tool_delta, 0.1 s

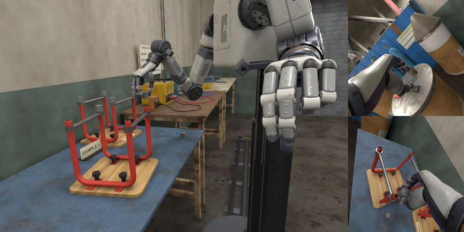R -135 133 942, 0 100 0, -83 0 -56, 20, tips 15 28 124, 24 63 125, 6 63 125, -10 43 56, -22 42 51. L 134 97 252, -19 82 -53, 51 55 66, 40, tips 15 -19 124, 23 -74 126, 6 -75 125, -10 -40 66, -21 -39 60. Base. Camera 1201, -1 25 97, 100 4 0

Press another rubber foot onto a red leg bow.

R500500517500500500485t500509498i499495498m500495498r500500500l501500501 L500500499500500500501t500500500i500500500m500500500r500500500l500500500 B500500500
